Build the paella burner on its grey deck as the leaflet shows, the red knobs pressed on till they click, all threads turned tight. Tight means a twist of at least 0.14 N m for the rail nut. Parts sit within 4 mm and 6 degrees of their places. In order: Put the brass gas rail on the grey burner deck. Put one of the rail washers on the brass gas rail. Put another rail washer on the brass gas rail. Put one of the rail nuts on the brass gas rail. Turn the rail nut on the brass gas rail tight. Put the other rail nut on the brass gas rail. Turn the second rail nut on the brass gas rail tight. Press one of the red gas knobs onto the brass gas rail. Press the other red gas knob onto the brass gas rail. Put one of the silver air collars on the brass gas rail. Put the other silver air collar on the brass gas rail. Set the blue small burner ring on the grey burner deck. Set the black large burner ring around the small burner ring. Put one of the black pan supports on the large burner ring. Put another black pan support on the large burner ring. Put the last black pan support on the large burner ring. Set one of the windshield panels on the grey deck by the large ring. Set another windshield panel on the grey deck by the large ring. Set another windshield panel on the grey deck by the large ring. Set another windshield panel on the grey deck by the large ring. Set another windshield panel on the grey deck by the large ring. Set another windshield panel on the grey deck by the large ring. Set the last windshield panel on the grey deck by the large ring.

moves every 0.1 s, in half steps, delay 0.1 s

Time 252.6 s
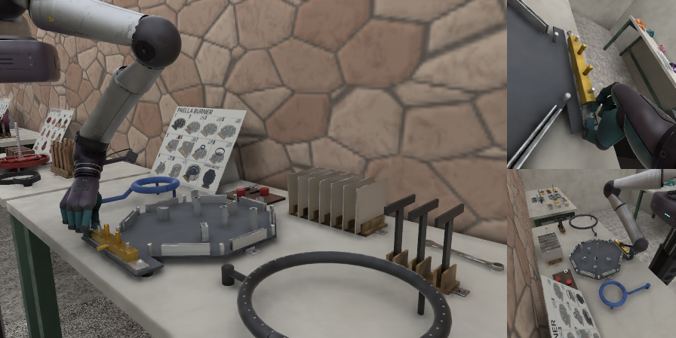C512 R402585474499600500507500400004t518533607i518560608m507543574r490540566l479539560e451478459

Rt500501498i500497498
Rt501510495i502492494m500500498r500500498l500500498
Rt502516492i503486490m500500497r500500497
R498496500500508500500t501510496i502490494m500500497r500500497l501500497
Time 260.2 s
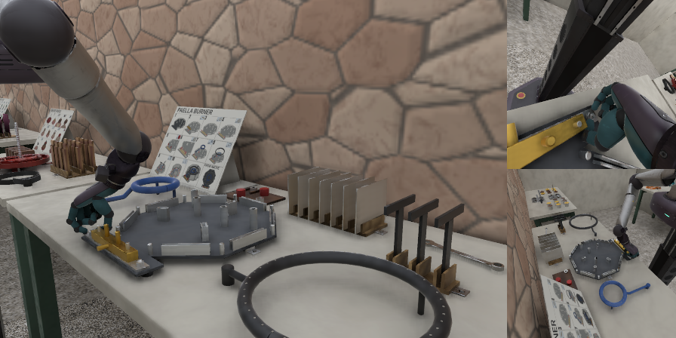C512 R403585475500600500401500512009t517530607i518565608m506543573r490540566l479539559e420479407

R496500498500410498500t502501499e587498582
R496498498500374498500
R500498500500356500500t500500499e615500643
R500498498500350500500t499499500
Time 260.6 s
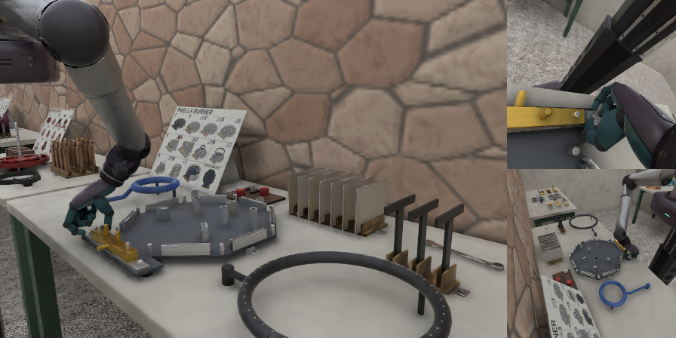C512 R402585474500600501406500466009t519531606i518565608m506544574r490540566l479539560e431478416

R500498498498348500500e591502664
R500496498500348500500
R500496498498356498500
R500496498500394498500e535506621
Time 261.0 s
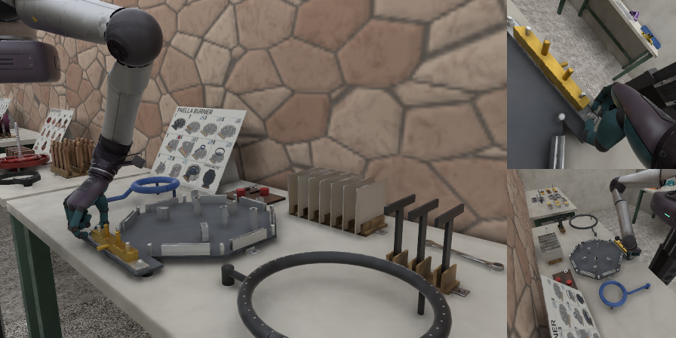C512 R402585474499600501461500408010t518530606i518565608m506544574r490540566l479539560e446478441

R500496500500438498500
R500498500500474500500
hold
hold
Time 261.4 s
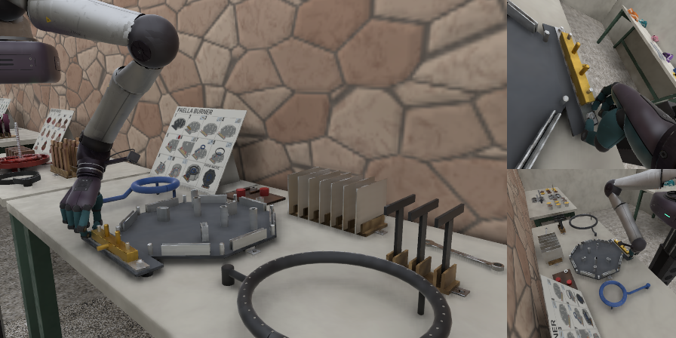C512 R402585474500600500497500400010t518530606i518565608m506544574r490540566l479539560e451478456

hold
Rt499505501i500495500
hold
Rt500504500i501495500
R498496498t500497500i501494500
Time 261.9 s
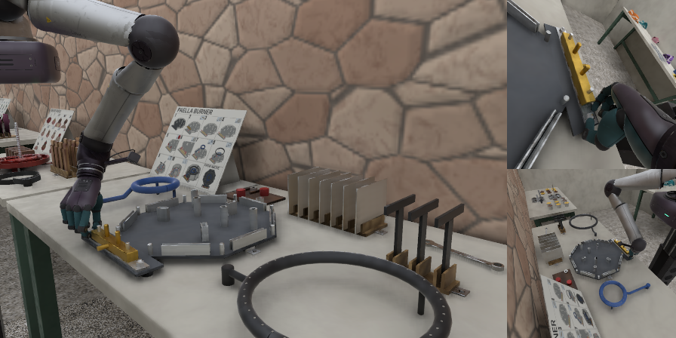C512 R403585474499600500497500400005t517533607i518561608m506544574r490540566l479539560e451479456

Rt500497499
Rt500502498i500497498
R498498500t501510495i502491493m500500497r500501498l500500498
Rt502516492i503486490r500500497
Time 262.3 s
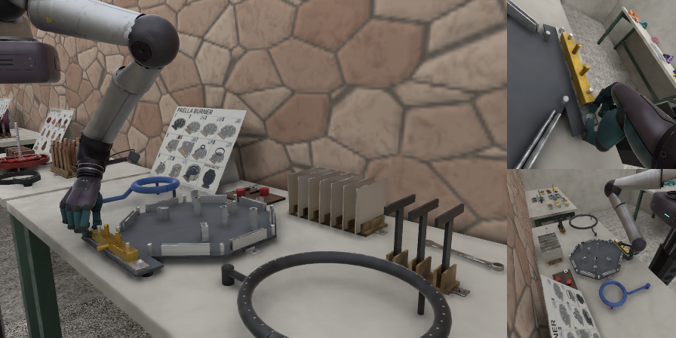C512 R402585474499600500497500400004t517531606i519557609m506544574r490540566l479539560e451478456

R498498500500502500500t502517491i503485490m500500497r500500497l501500497
R498498500500514500500t502518490i503483489m500500497r500500497
R498498498500528500500m500500497r500500497l501501498
R498498498500540500500m500500497r500500497l500500498
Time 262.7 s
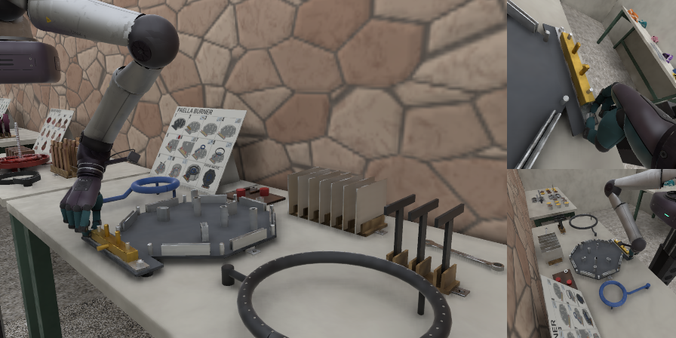C512 R402585474499600500495500400002t517534606i519558608m506544570r490540562l479539556e451478456

R498498498500546500500m500500497r500500497l500500498
R498498500500548500500
R498498500500548500500m500500497r500501497l500501498e480502444
R498498500500548500500
